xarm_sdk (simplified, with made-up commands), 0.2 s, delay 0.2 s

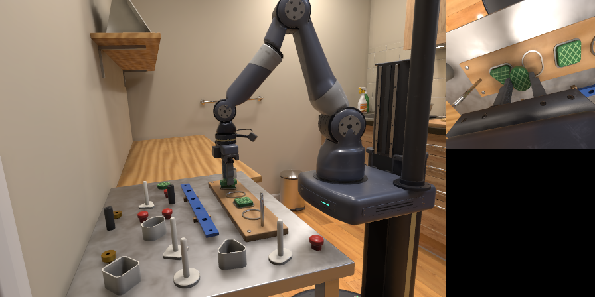R 409 -99 64, 0 -1 -100, 3 100 -1, 37. Base. Camera 644 725 342, -26 -95 -20, -96 27 -6
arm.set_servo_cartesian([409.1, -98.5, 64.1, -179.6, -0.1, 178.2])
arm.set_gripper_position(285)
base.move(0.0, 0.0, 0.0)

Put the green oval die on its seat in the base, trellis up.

arm.set_servo_cartesian([398.5, -64.1, 57.4, -179.7, -0.2, 179.1])
arm.set_gripper_position(0)
base.move(-0.1, 0.2, 0.0)
